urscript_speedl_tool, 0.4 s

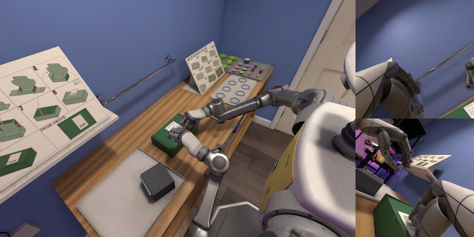R -5 670 606, -62 75 -25, -70 -67 -27, 0, tips 23 48 87, 19 51 134, 7 47 80, -11 43 72. L -43 579 480, -66 53 53, 43 85 -31, 20, tips 16 -32 134, 24 -68 135, 6 -69 135, -11 -69 131. Base. Camera 762, -4 69 72, 100 5 0

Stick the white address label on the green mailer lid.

speedl(in_tool([-0.026, 0.052, -0.051, 0.00, 0.00, 0.00]), a=5) # right
rq_move(255) # right
set_thumb([0.000, 0.000, 0.000]) # right
set_index([0.000, 0.000, 0.000]) # right
set_middle([0.000, 0.000, 0.000]) # right
set_ring([0.000, 0.000, 0.000]) # right
speedl(in_tool([0.000, 0.000, 0.000, 0.00, 0.00, 0.00]), a=5) # left
rq_move(205) # left
set_thumb([0.000, 0.000, 0.000]) # left
set_index([0.000, 0.000, 0.000]) # left
set_middle([0.000, 0.000, 0.000]) # left
set_ring([0.000, 0.000, 0.000]) # left
set_base([0.000, 0.000, 0.000])
